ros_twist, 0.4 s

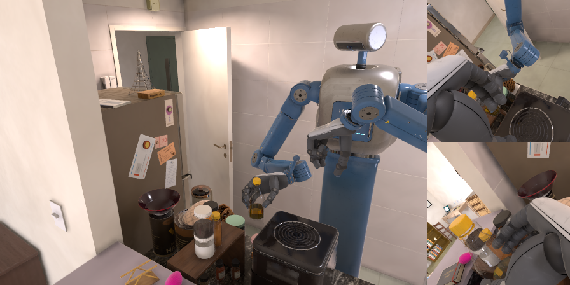R 626 -291 1322, 94 2 -33, 2 -100 -1, 56, tips 21 27 176, 30 103 178, 6 106 178, -18 104 173, -40 102 155. L 639 -24 1538, 1 -2 -100, 59 81 -1, 56, tips 21 -28 177, 33 -105 178, 9 -105 178, -14 -57 94, -30 -55 85. Camera 1602 94 1957, -81 -48 -34, -50 87 -3

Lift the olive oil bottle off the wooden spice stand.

right_twist: {linear: {x: -0.035, y: 0.254, z: 0.001}, angular: {x: -0.03, y: 0.01, z: 0.52}}
right_gripper: {position: 0.041}
right_thumb: {thumb_x: 0.000, thumb_y: 0.000, thumb_z: 0.000}
right_index: {index_x: 0.000, index_y: 0.000, index_z: 0.000}
right_middle: {middle_x: 0.000, middle_y: 0.000, middle_z: 0.000}
right_ring: {ring_x: 0.000, ring_y: 0.000, ring_z: 0.000}
right_little: {little_x: 0.000, little_y: 0.000, little_z: 0.000}
left_twist: {linear: {x: -0.040, y: -0.039, z: -0.069}, angular: {x: -0.01, y: -0.01, z: -1.34}}
left_gripper: {position: 0.056}
left_thumb: {thumb_x: 0.000, thumb_y: 0.000, thumb_z: 0.000}
left_index: {index_x: 0.000, index_y: 0.000, index_z: 0.000}
left_middle: {middle_x: 0.000, middle_y: 0.000, middle_z: 0.000}
left_ring: {ring_x: 0.000, ring_y: 0.000, ring_z: 0.000}
left_little: {little_x: 0.000, little_y: 0.000, little_z: 0.000}
